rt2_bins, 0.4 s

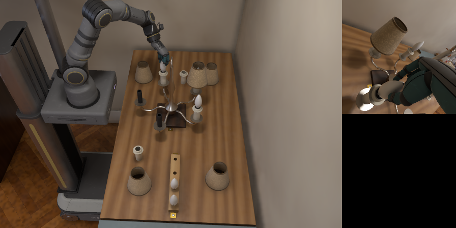R 409 206 232, 1 0 -100, 65 -76 0, 13, tips 9 20 105, 17 53 105, 6 38 58. Base. Camera 481 -927 1165, -2 65 -76, 100 4 1

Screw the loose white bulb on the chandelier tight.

0 128 128 128 128 128 128 201 127 115 131 125 141 131 128 128 128 128 128 128
